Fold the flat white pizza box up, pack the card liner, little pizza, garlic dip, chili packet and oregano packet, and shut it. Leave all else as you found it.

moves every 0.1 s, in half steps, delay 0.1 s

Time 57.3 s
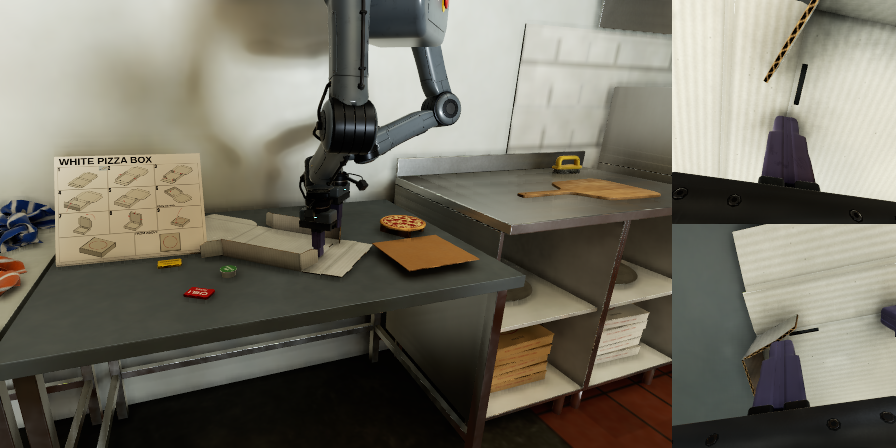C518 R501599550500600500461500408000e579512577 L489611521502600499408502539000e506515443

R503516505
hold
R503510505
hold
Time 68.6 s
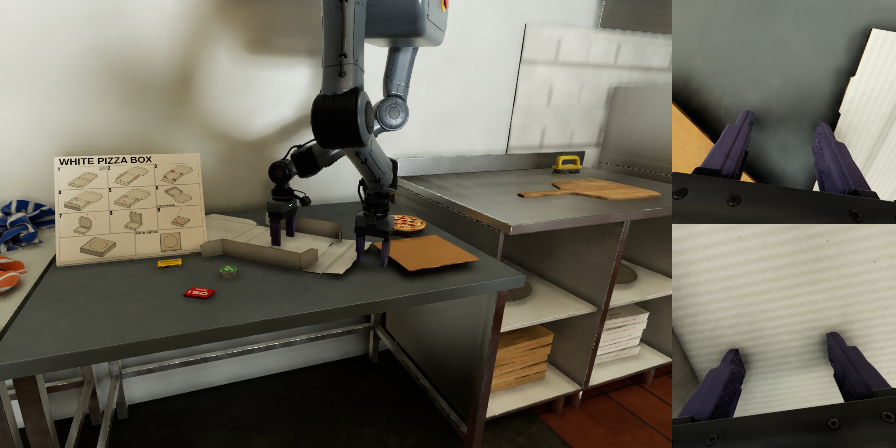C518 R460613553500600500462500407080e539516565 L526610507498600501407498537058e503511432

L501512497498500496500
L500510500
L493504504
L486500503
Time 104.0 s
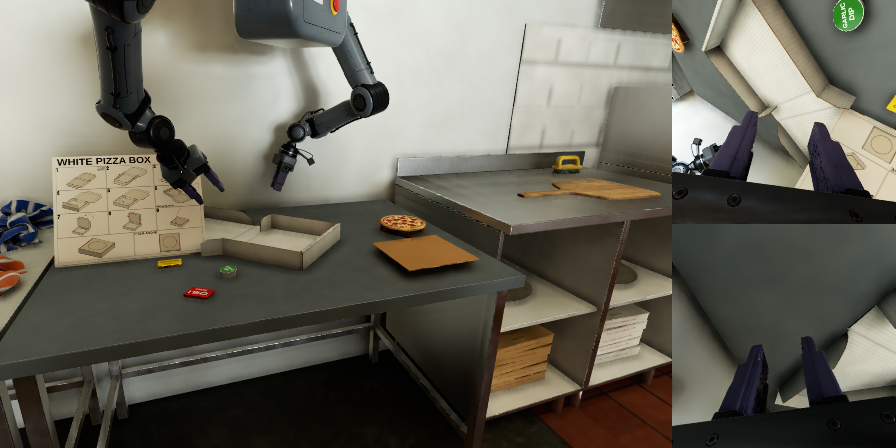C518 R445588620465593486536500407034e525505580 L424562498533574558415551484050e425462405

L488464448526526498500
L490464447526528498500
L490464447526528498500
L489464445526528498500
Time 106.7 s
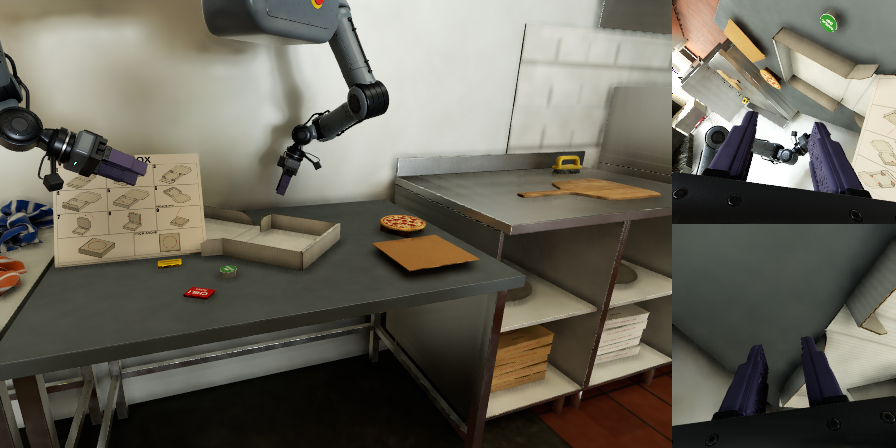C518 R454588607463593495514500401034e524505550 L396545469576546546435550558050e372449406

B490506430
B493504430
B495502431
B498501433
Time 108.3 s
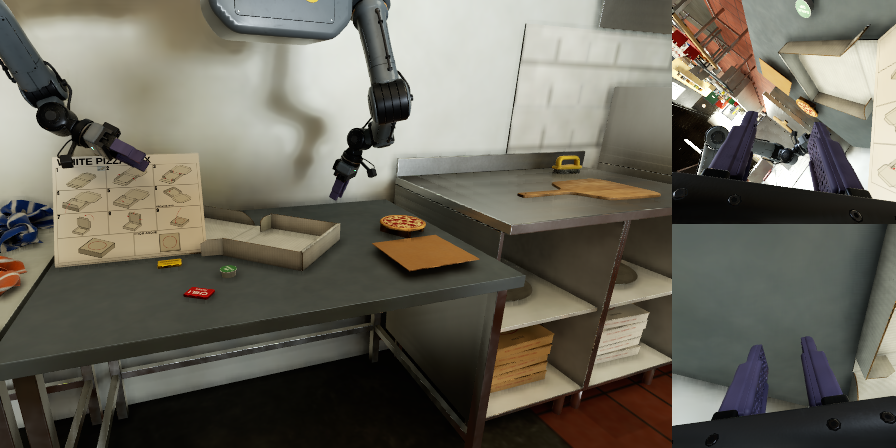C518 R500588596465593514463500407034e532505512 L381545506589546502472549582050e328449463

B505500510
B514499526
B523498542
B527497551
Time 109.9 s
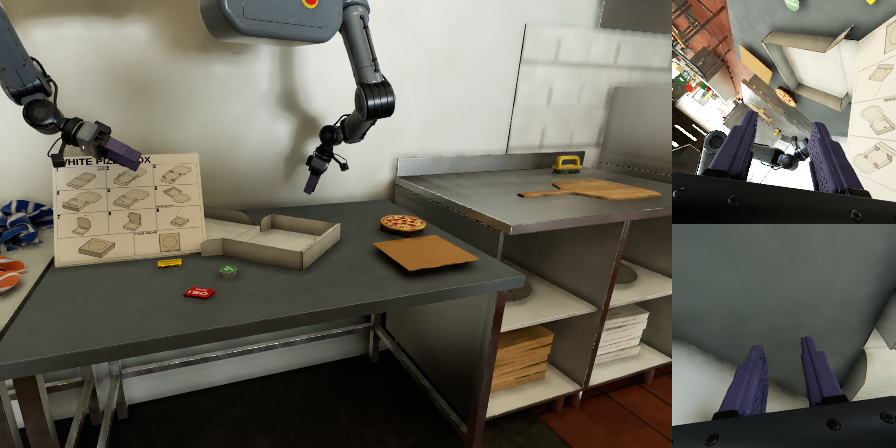C518 R472588615463593507481500402034e525506539 L376544505585552514458549576050e336449451

R398502484500506500500 L434480526487522525500e487520525
R428502488 L453486521490516520500
R451500492500502500500 L466490515495512513500e492512518
R462500494500502500500 L476492509495510509500e488502521
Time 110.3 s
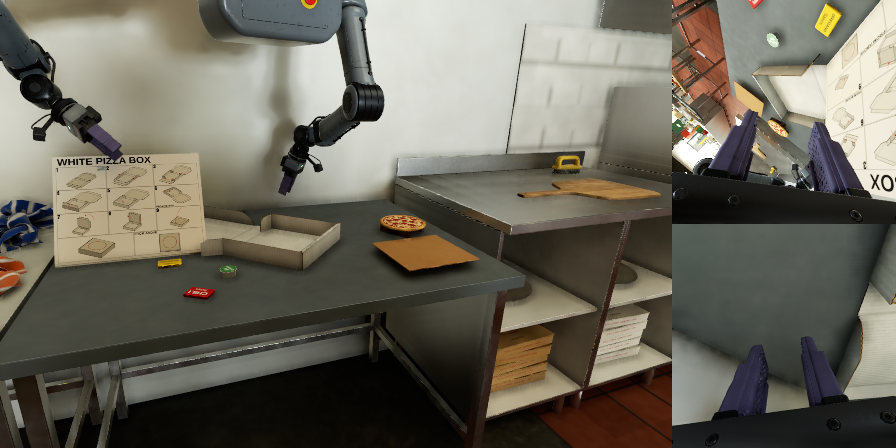C518 R452589612463593508477499403034e518507537 L362540511575566498460548578050e333452456

R462502494502504501500e492502502 L475492511495508509500e484490523
R459502494e491504504 L473492510497508510500e481484524
R462500494500502500500 L474492508497508510500e481482524
R465500496 L475492511497508510500e484484523
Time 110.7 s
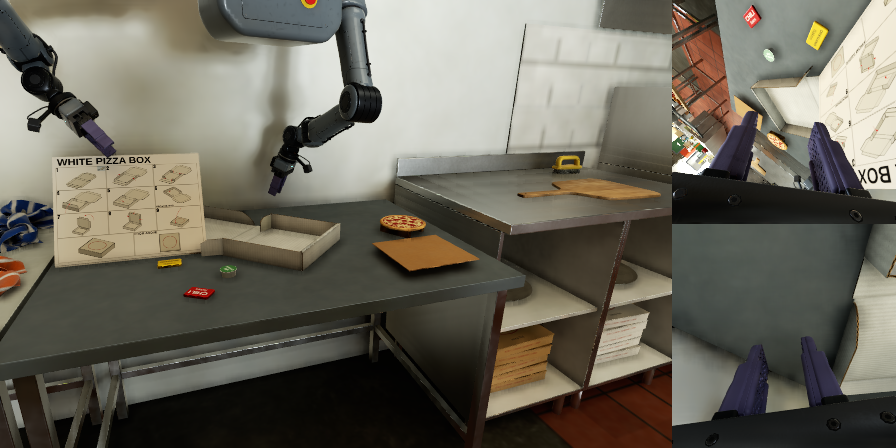C518 R444589611463593509475500403034e516508538 L356538513570571491462548579050e330450461

R468500495500502500500 L477494512495508509500e482480526
R468500495 L478494510495508509500e481480528
R467500497500502500500 L474490508497508510500e482478526
R465500496 L473490510497508510500e485478526
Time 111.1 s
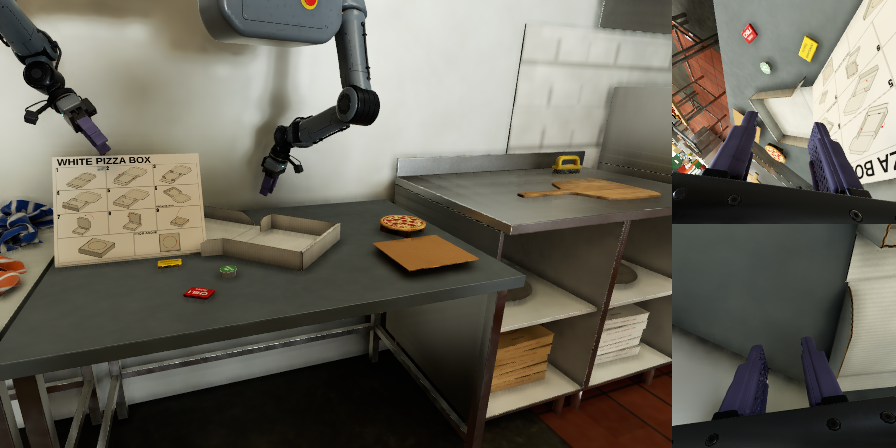C518 R437589610464593510474500403034e514509540 L351537515564575484464548580050e326447466

R462502494500502500500 L473492510495508509500e485480529
R457502493 L470492512494510510500e484476535
R450502494500502500500 L464490514495510513500e482472538
R446502493500504500500 L461488514494510515500e485470537
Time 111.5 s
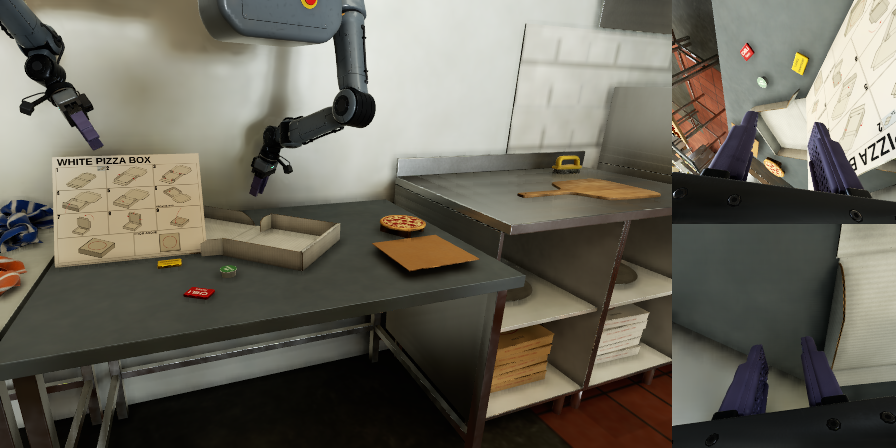C518 R427589608464593510473500404034e512511544 L345535517557579477466548581050e323442473

R438502491500504500500 L457488518493514516500e482468550
R419502487500506500500 L445488530490520520500e480466572
R401500486500506500500 L434488540489522526500e481462587
R393502485500506500500e430510540 L434496549488522528500e487468600
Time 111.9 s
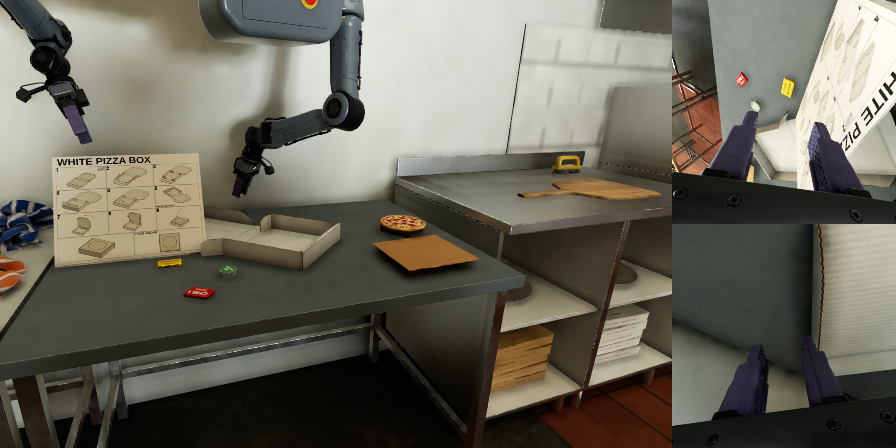C518 R411590606464593511469499405034e505514550 L334532523541585466469548582050e319434485

R404516485500506500500e436516548 L440506555487520525500e492476607
R430544489501506498500e449512551 L445508558490516520500e500480605
R456552495e462502545 L453514556495512513500e506490592
R479532497499502502500e481502524 L463532539e507512567
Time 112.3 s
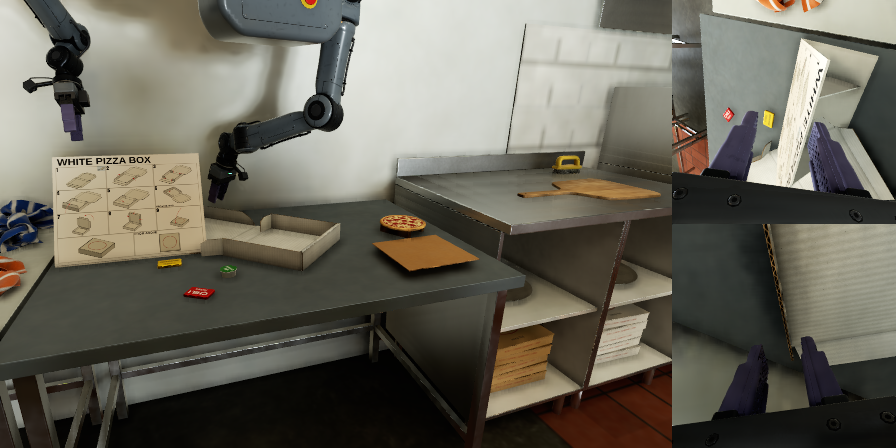C518 R392597604466593514464501407034e490516561 L320533535521587455472549582050e317428508

L480544518499502502500
L494540499
R501500498 L502526492
L501512494
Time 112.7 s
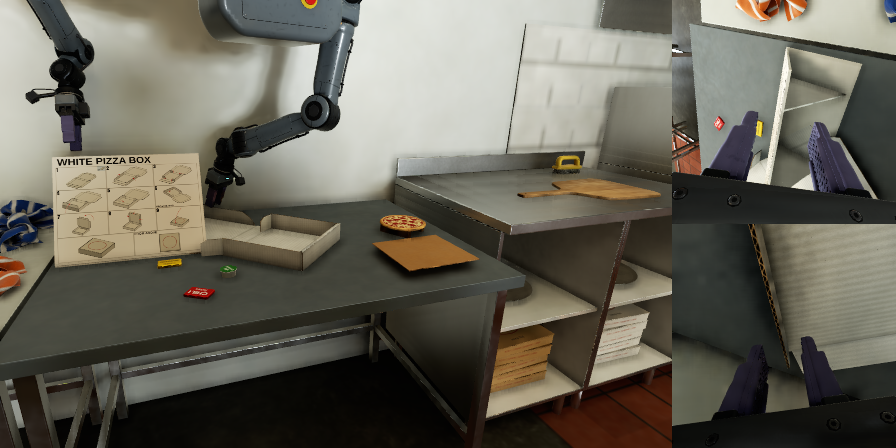C518 R391599603465593513464500407034e488516564 L317541538519587454472550582050e319432518

hold
hold
hold
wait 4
R499536502500500500496e492500518 L507522488500500500490
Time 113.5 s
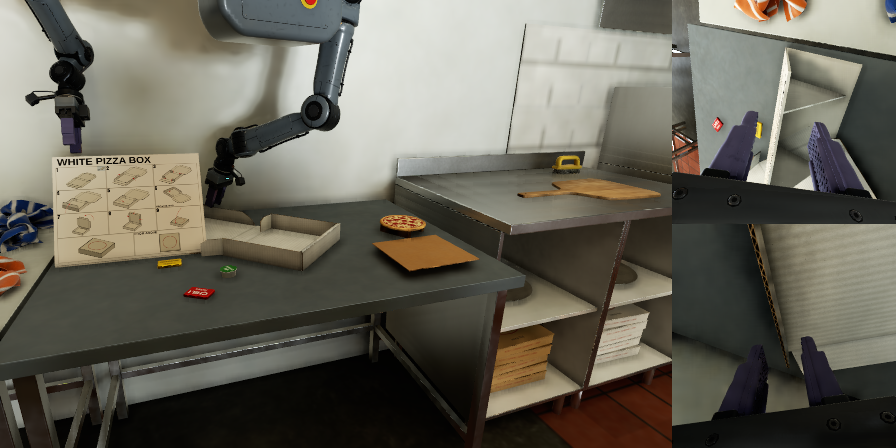C518 R391599603465593513464500407034e488516564 L317542538519587454472550582050e318433517

R500570504e480500534 L512544477
R504562505e481500528 L512554472
R502536501 L509550473
R500520500500502500500 L509540477
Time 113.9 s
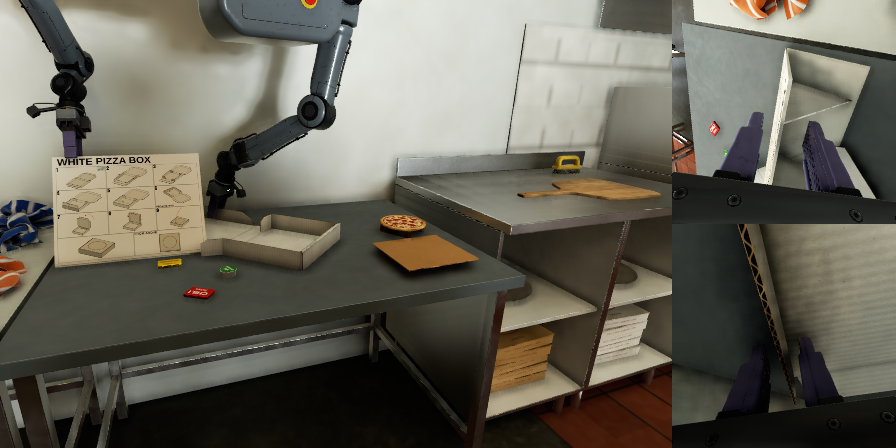C518 R391610604465593513464500407030e485516569 L319552533519587454472550582040e318437517

R500514500 L507530484
R502514501 L504522489
L502516489
L500508496
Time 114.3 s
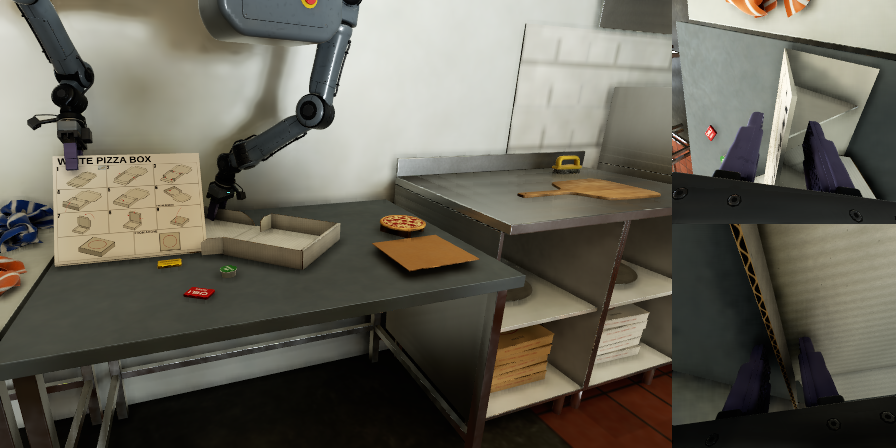C518 R391611604465593513463499407030e484516569 L320558530519587454472550582040e319441516

L499502497
hold
R503512499503500499470 L498498499500500500460
hold
L500500500
hold
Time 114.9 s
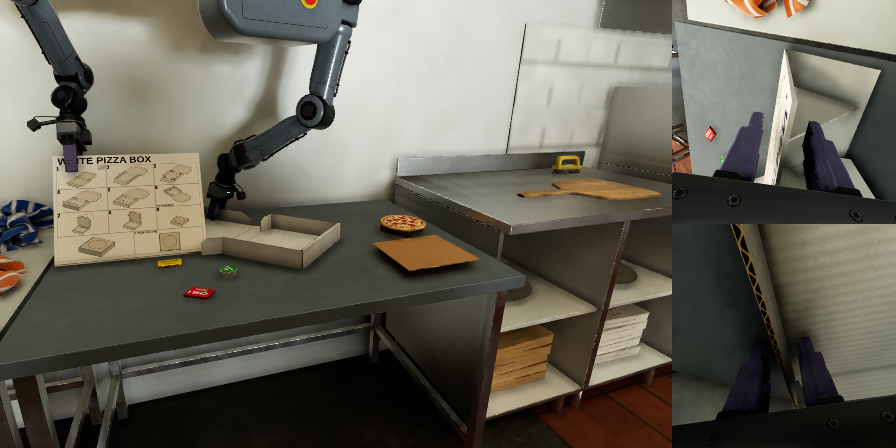C518 R391611604465593513464499407030e484516569 L320559529519587454472550582040e319442515

hold
R506512506
hold
hold
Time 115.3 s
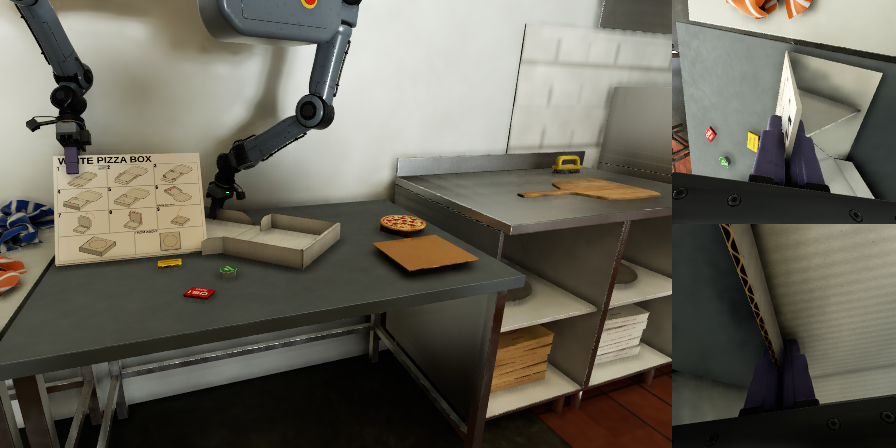C518 R391611604464592513463499407007e484516569 L320559529519587454472550582008e319442516

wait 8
R506514501 L501500503
L500498500
R508514502
R510514503 L498496499
R510514506 L497496498
R512514507 L495496497
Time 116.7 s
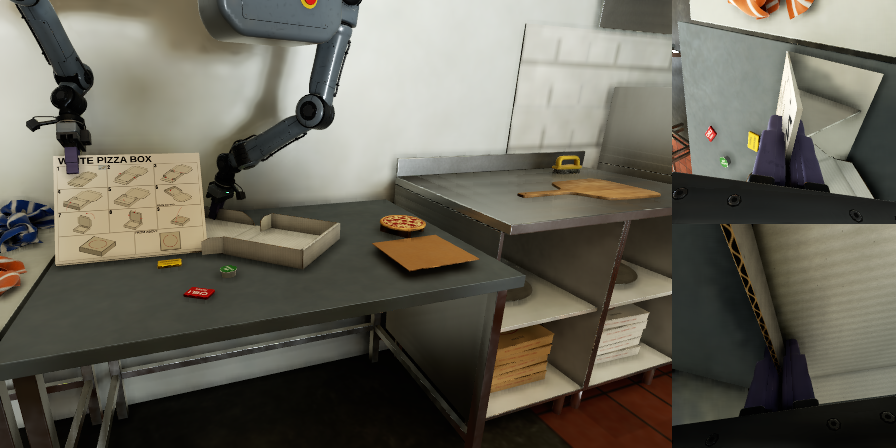C518 R391611604464592513464500407007e484516569 L320559529519586453471551581007e319442516

L494494494
R514514508 L492494493
hold
hold
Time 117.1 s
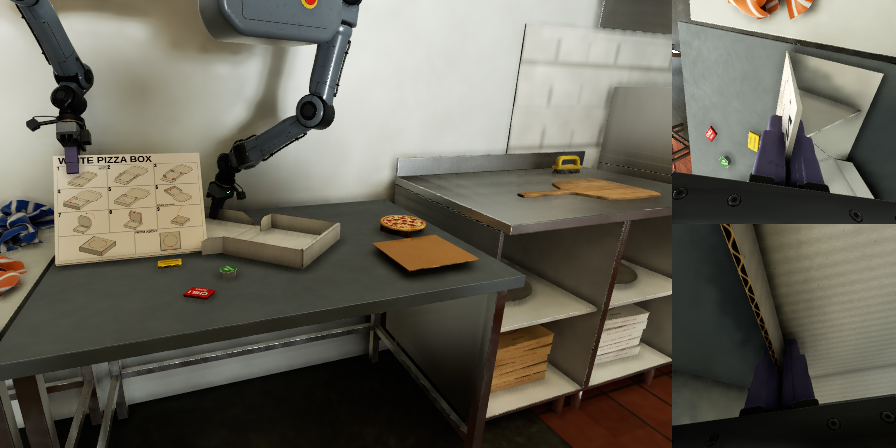C518 R391611604464592513464499407007e484516569 L320559529519586453472550581007e319442516

hold
R514514508 L491492492
R515514509
R517516510 L489492491
R519518511 L489490491
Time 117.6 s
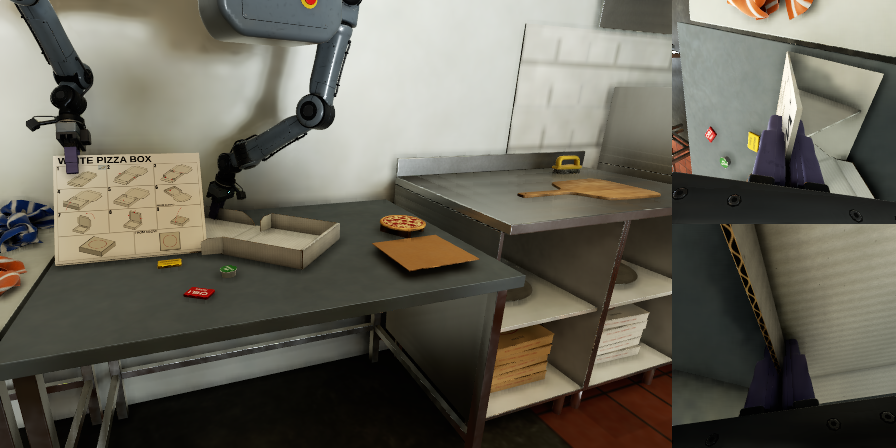C518 R391611605463592513463498407007e484516569 L320558529519586454472550582007e319442515

L487490490
R521520512 L487490487
R522520513 L487490487
R524522514 L487490487
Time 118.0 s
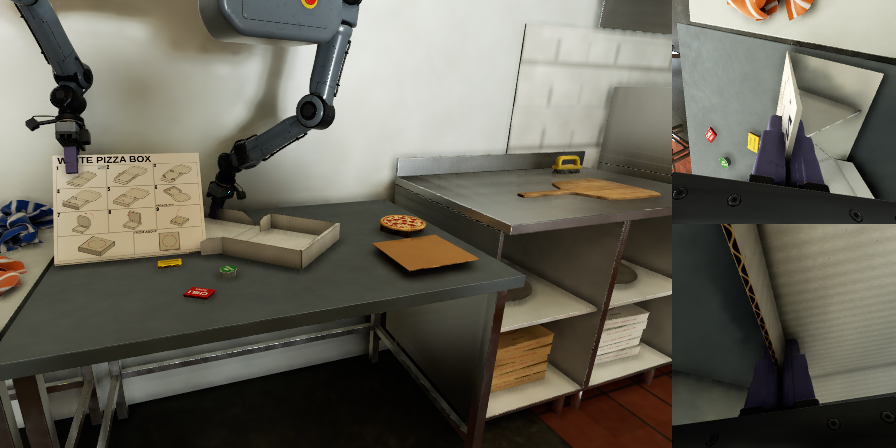C518 R390611605463592512464497407007e484516569 L320558528519587454472550582007e319442515

hold
hold
R526522515 L485488486
R528524516
R529526517 L484486484
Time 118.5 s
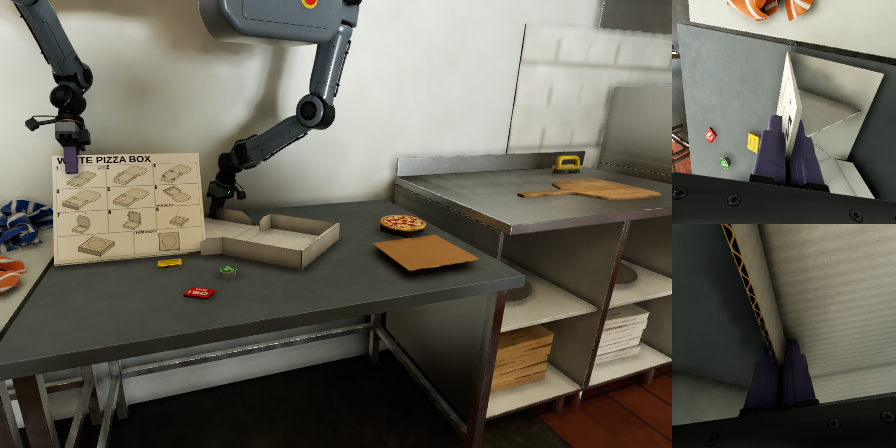C518 R390611605463592512464497407007e484516569 L320558528519587454472550582007e319441515

R530526520 L484486484
R532528521 L482486483
R533528522 L481486482
R535530523 L481484482
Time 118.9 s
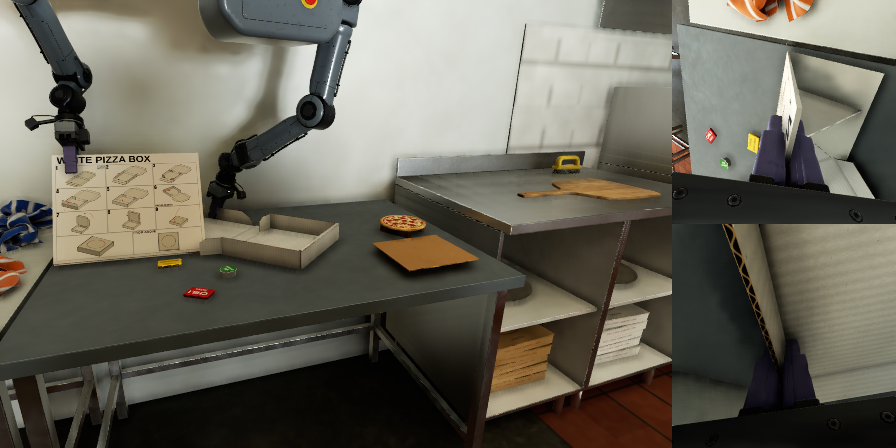C518 R390611605462592511464496407008e484516569 L320558528519587454472550582007e318441515

R537530524 L480484479
R540532526 L480484479
L478482478
R542534527
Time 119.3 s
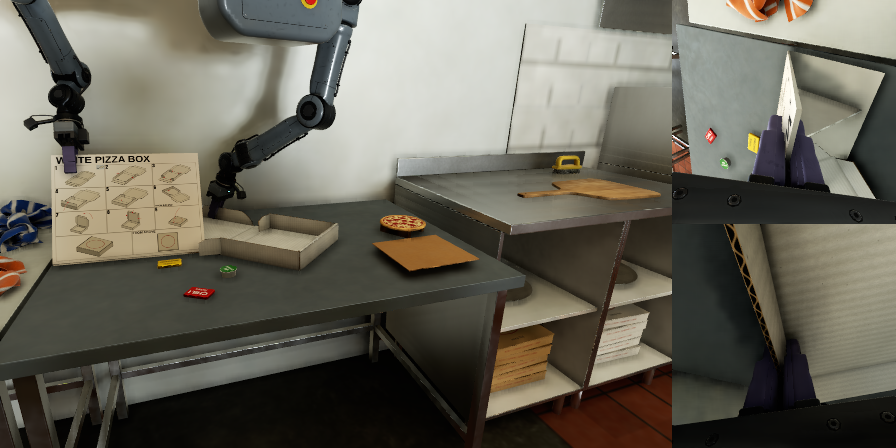C518 R390611605461592510464495407008e484516569 L319558528519587454472549582008e318441514

hold
hold
hold
hold
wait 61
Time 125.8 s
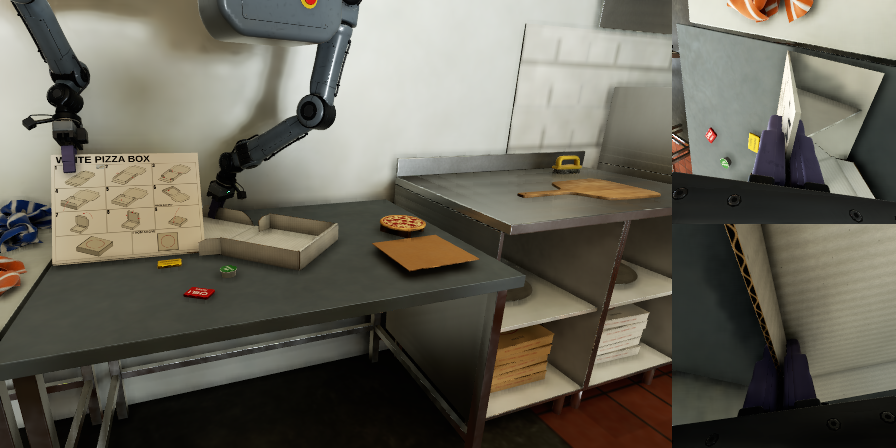C518 R390611605461591510464495407008e485516569 L319558528519587454472549582007e318441514

hold
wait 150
R543534526 L485486482
R545534527
R546534528 L487486483
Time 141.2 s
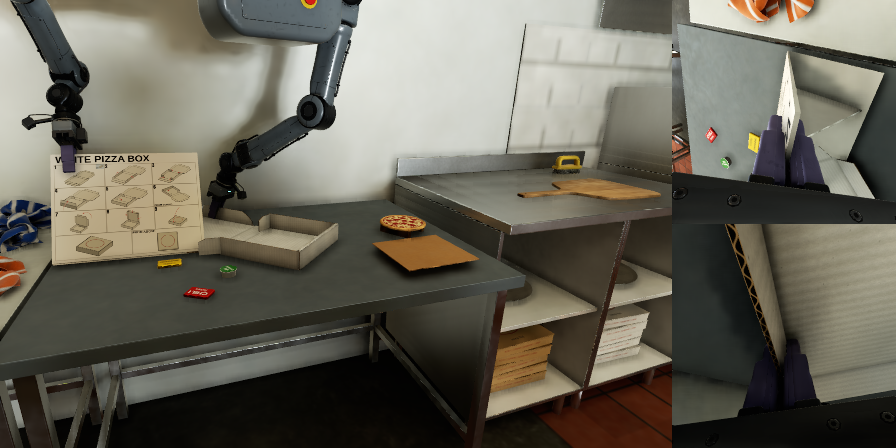C518 R390611605461591510464495407008e485516569 L319557528519587454471550582008e318441514

R546536528 L488486481
R546536528
R545536529
R547536530 L486486480
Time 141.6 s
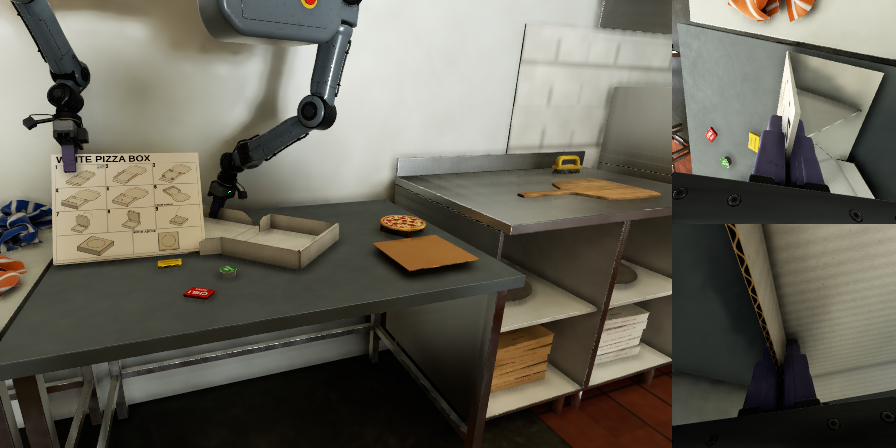C518 R391611605461591510464495407008e485516569 L319557528519587454471549582008e318441514

R549536531
R549536531 L486484480
R549538531
R549538531
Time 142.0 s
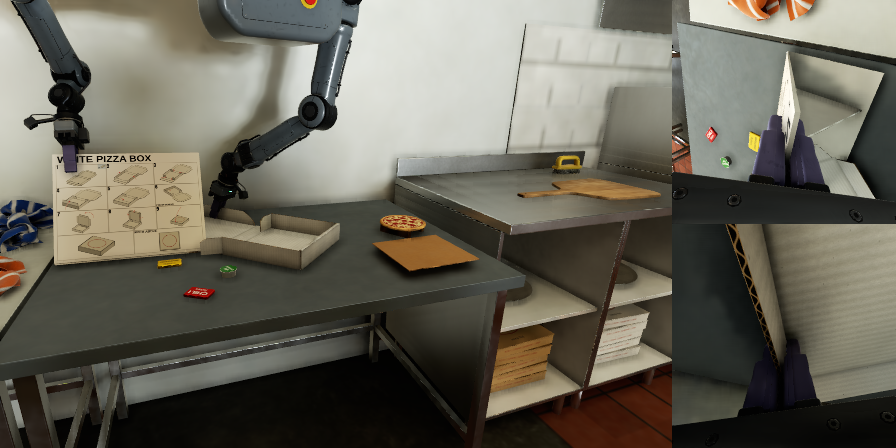C518 R391611605460591510465494407008e486516569 L320557528519587454472549582008e318441513

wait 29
L483486481
hold
hold
hold
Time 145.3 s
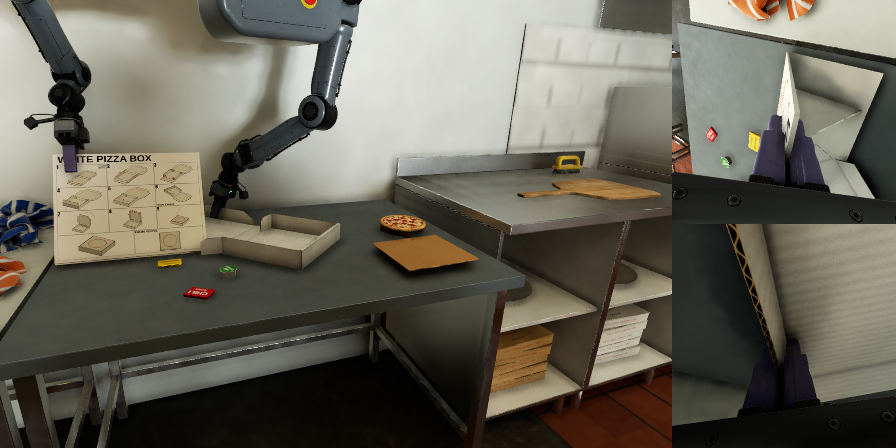C518 R391611605460591509465494407008e486516569 L320557528519587454472550582008e318441514

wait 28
R547536530
R550536530
L486484480
R550538530 L486484480
hold
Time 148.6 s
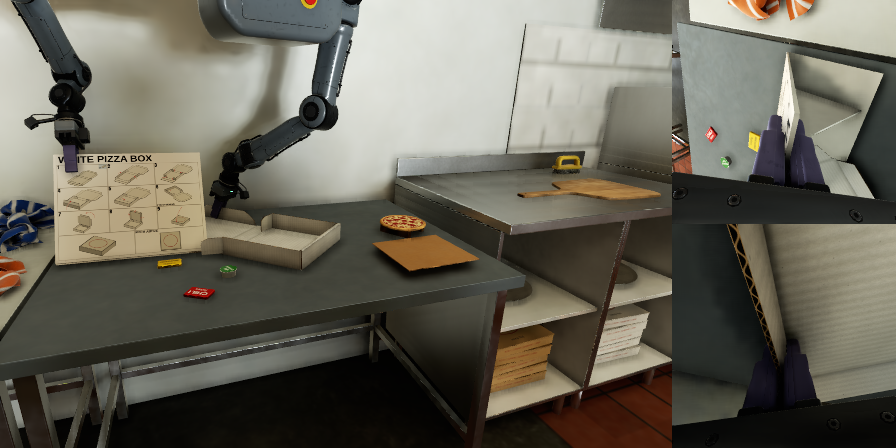C518 R392611606460591510465494407008e487516569 L320557528519587454472549582008e318441514

R549538531 L485486482
R551538532
L485486482
R552536531 L486484480
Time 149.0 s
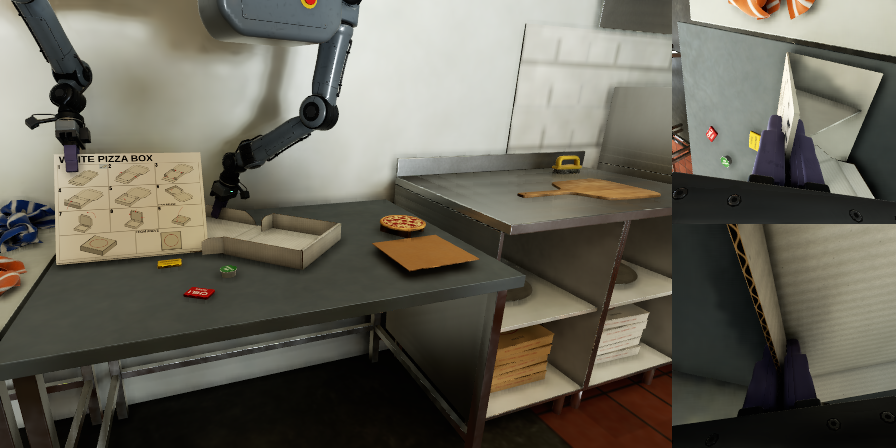C518 R392611606460591509465494407008e487516569 L320557528519587454472550582008e318441514

L486484480
R550538530
hold
hold
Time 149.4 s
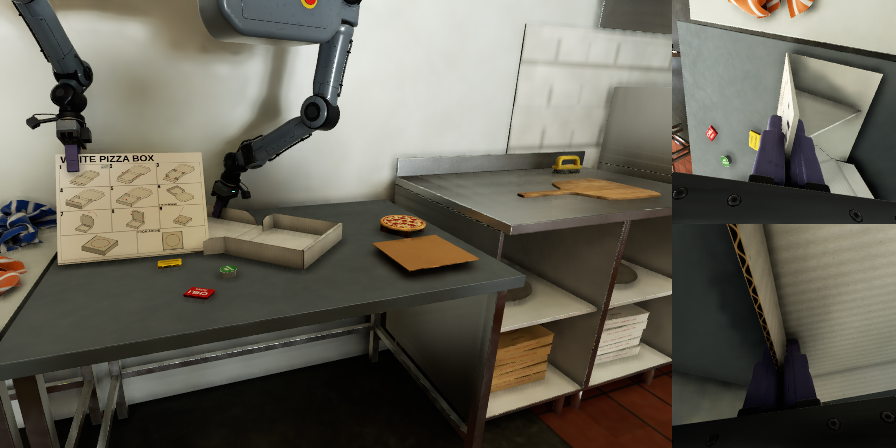C518 R393611606460591509465494407008e488516569 L321557528519587454472549582008e318441514

hold
hold
hold
hold
hold
hold
hold
hold
hold
hold
hold
hold
hold
hold
hold
hold
hold
hold
hold
hold
R547536530
hold
hold
L483484481
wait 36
R547536530509506489500
L486486480
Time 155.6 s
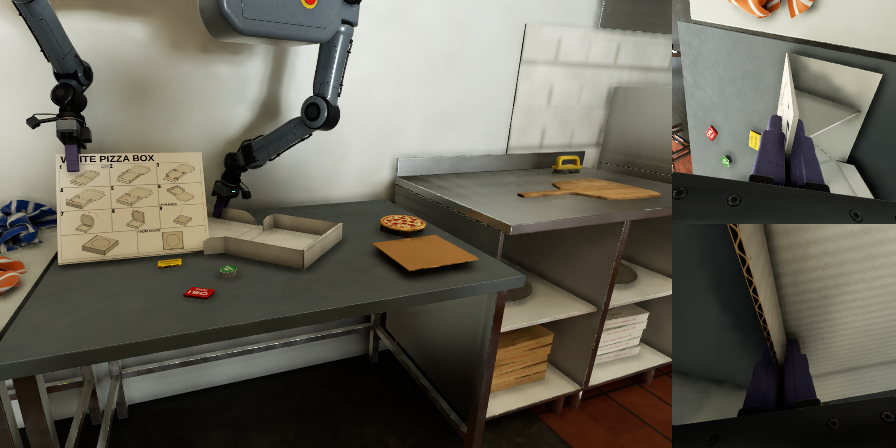C518 R393611606460591510464494407008e488516569 L321557528519587454472550582008e318441514

R550538530510506487500
L485486482
R549538531 L485486482
R550536530
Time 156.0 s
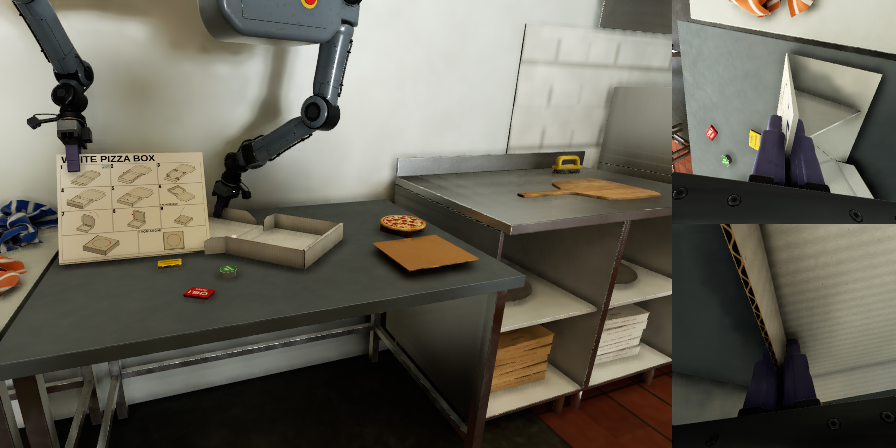C518 R394611606461591510463494407008e488516569 L321557529519587454472550582008e318441514

R552536531 L486484480
L486484480
R547538530
R549538531 L485486482
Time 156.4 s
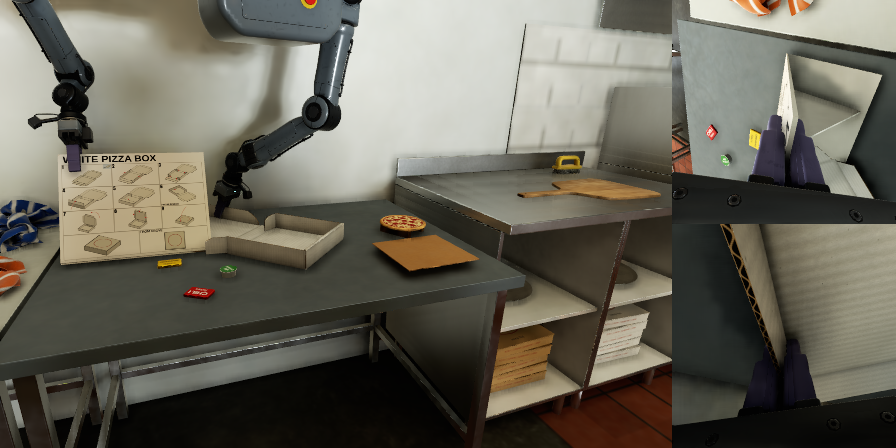C518 R395611607461591510463494407008e489516569 L322557529519587454472549582008e318441514

hold
R550538530 L486484480
hold
hold
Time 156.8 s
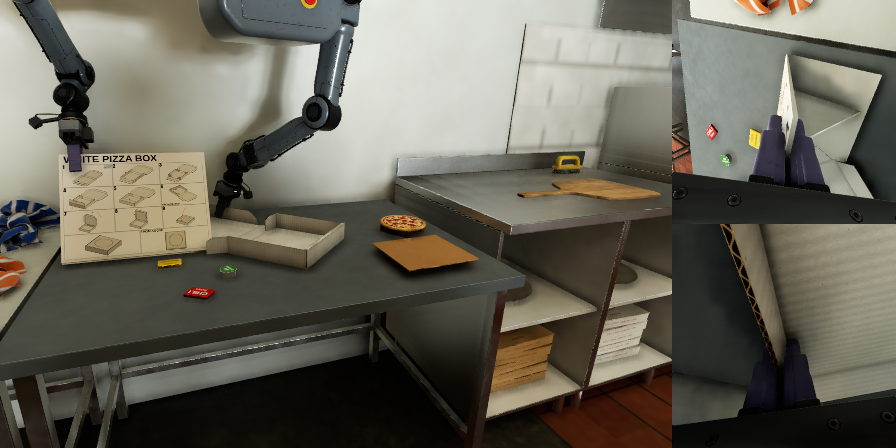C518 R395611607461591510463494407008e489517569 L322557529519587454472550582008e318441514

L483486481
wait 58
R548536529
R550536530509506489500 L485486482
R550538530
R550538530 L486484480
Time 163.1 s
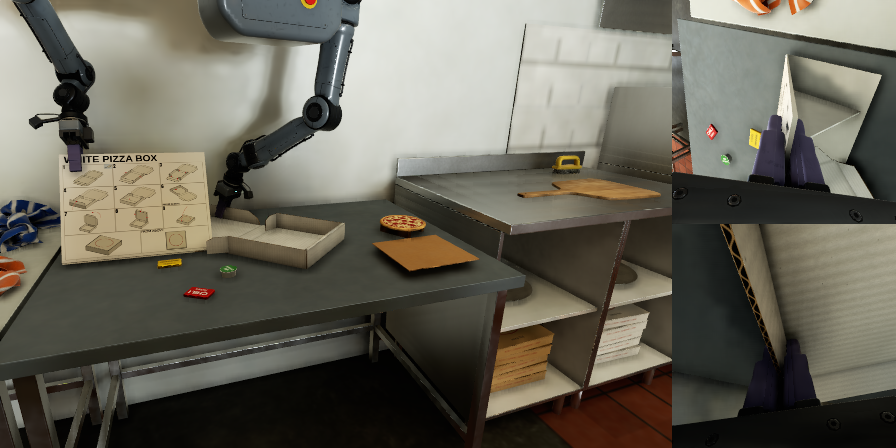C518 R396611607461591510463494407008e489517568 L322557529519587454472550582008e318441514

hold
R550538530 L485486482
R550536530 L485486482
R552536531
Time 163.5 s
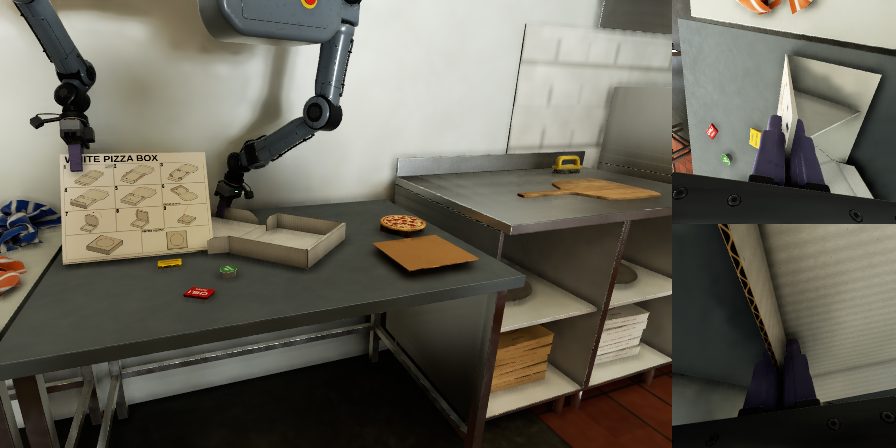C518 R396611607461591510462494408008e490517568 L323557529519587454472550582008e318441514

L485484482
R547536530 L483484481
R550536530
L485486482
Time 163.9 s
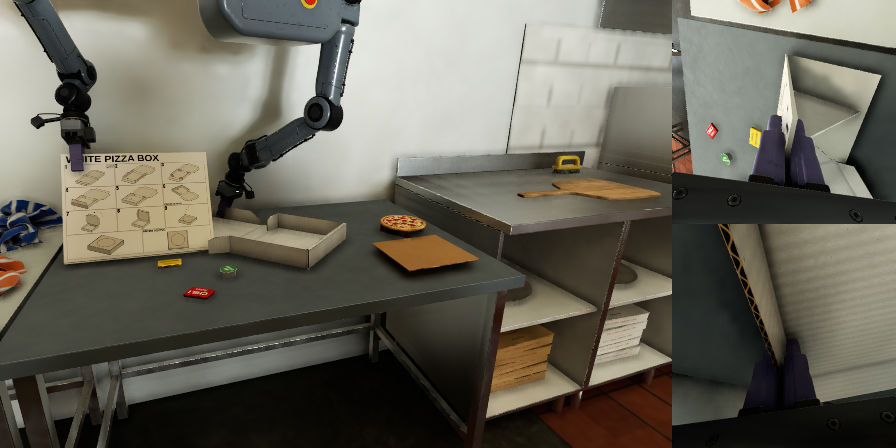C518 R397611607461591510462494408008e490517568 L323557529519587454472550582008e318441514

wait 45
R545536529
hold
hold
hold
hold
hold
hold
hold
hold
hold
hold
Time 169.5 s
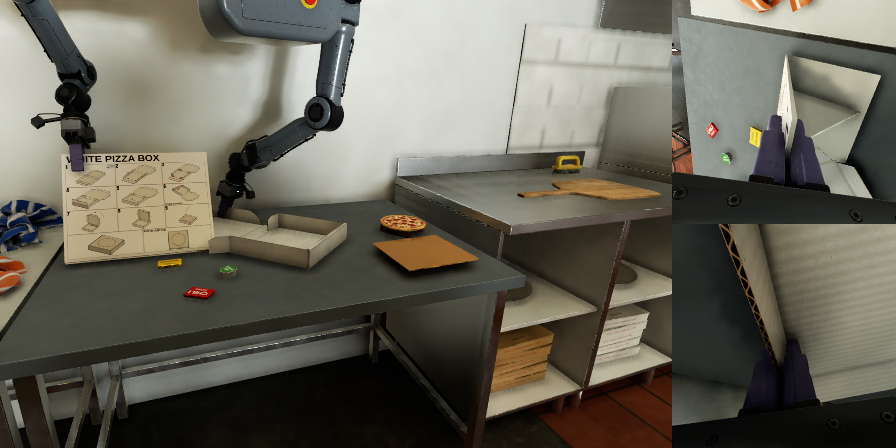C518 R397611608461591510462494408008e491517568 L324557529519587454472550582008e318441514

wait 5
R547536530
R550536530511506490500 L485486482
hold
R550538530 L486484480
R550538530 L486484480
R552538531
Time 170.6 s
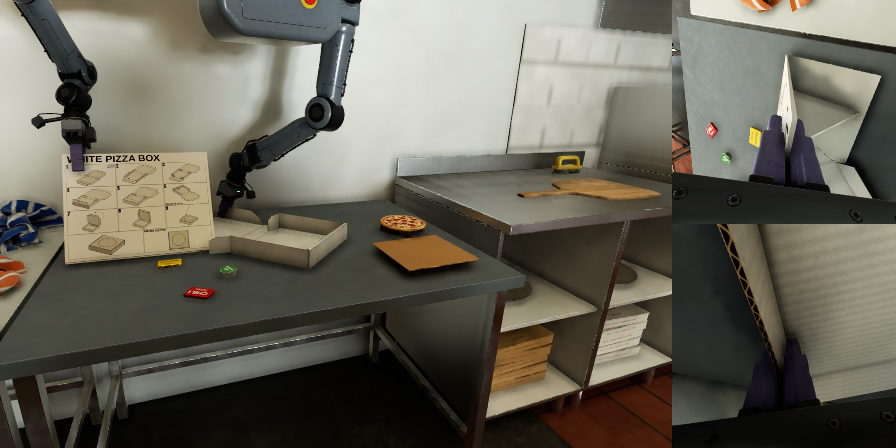C518 R398611608461591510461494408008e491517568 L324557529519587454471550582008e318441514

L485486482
R552538531
R552538531 L486484480
hold
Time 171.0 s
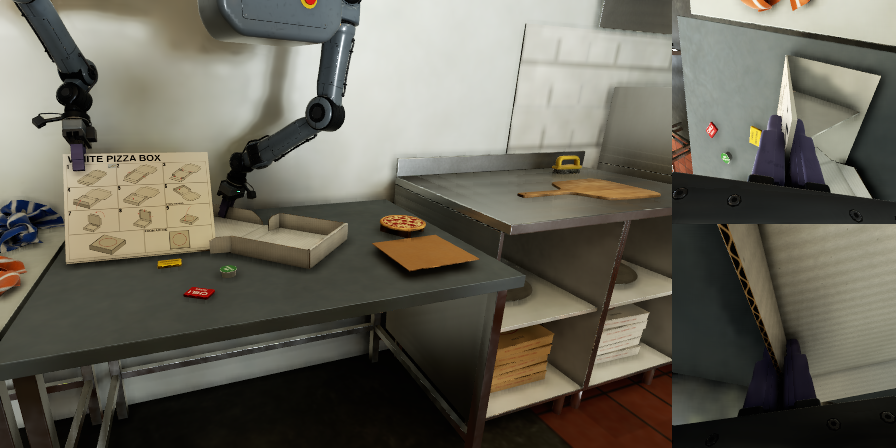C518 R398611608461591511461494408008e492517568 L324557530519587454471550582008e318441514

R552538531
L483486481
hold
R547538530
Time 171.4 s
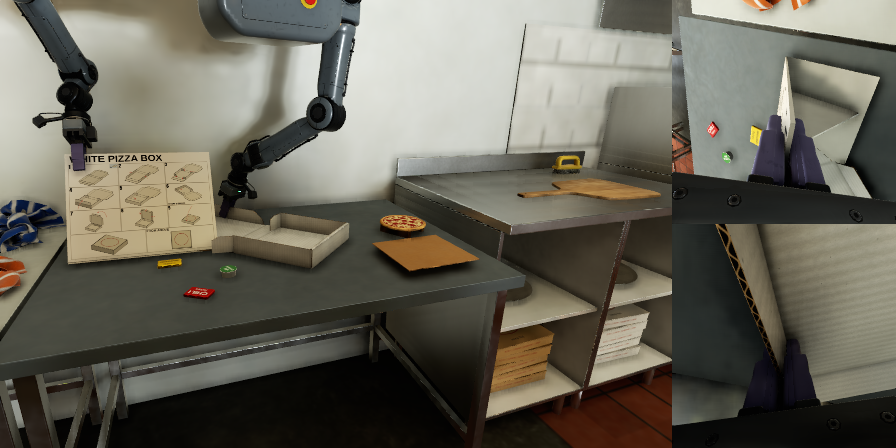C518 R399611608461591511461494408008e492517568 L325556529519586454472550582008e318441514

hold
hold
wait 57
R548536529510506487500
R548536529510508487500 L485486482
